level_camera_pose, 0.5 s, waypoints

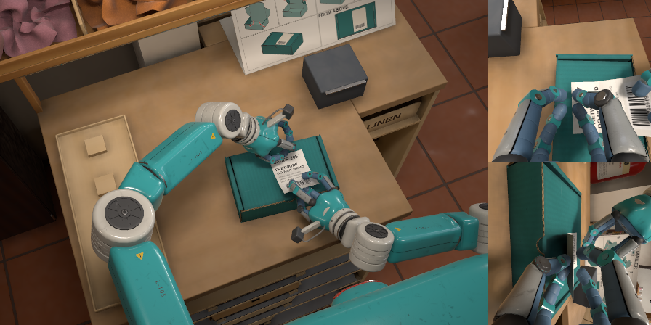R 92 1073 482, -53 41 74, 51 -54 66, 16, tips 0 -7 123, 21 0 125, 0 22 125, -8 0 123. L 63 1069 579, 62 77 16, 70 -45 -55, 14, tips 0 13 123, 14 0 123, 0 -14 123, -14 0 123. Base. Camera 1168, -2 89 45, 100 2 0
R523768370447541574551446566016t500500500i500500500m500500500r500500500 L516767395562577516570455445014t500500500i500500500m500500500r500500500 B500500500

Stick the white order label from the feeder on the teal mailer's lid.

R523768370447541574551446566007t500501499i493500498m500491498r502500500 L510767391562577516570455445014
